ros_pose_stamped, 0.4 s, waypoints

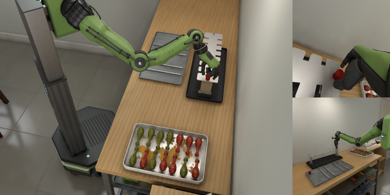R 563 -545 162, -8 -5 -100, 44 -90 1, 27, tips 15 18 125, 15 75 126, 7 44 73, -10 41 65. Base. Camera -243 -1334 1200, 33 58 -74, 87 -50 -1
pose: {position: {x: 0.5633, y: -0.5452, z: 0.1615}, orientation: {x: 0.973, y: 0.225, z: -0.043, w: 0.016}}
gripper: {position: 0.0268}
thumb: {thumb_x: 0.0153, thumb_y: 0.0177, thumb_z: 0.1246}
index: {index_x: 0.0147, index_y: 0.0755, index_z: 0.1258}
middle: {middle_x: 0.0067, middle_y: 0.0435, middle_z: 0.0733}
ring: {ring_x: -0.0098, ring_y: 0.0406, ring_z: 0.0651}
base: {forward: 0.0000, left: 0.0000, turn_left: 0.000}

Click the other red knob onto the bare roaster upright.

pose: {position: {x: 0.5634, y: -0.5454, z: 0.1714}, orientation: {x: 0.973, y: 0.225, z: -0.043, w: 0.016}}
gripper: {position: 0.0267}
thumb: {thumb_x: 0.0157, thumb_y: 0.0172, thumb_z: 0.1246}
middle: {middle_x: 0.0067, middle_y: 0.0437, middle_z: 0.0736}
ring: {ring_x: -0.0098, ring_y: 0.0406, ring_z: 0.0660}
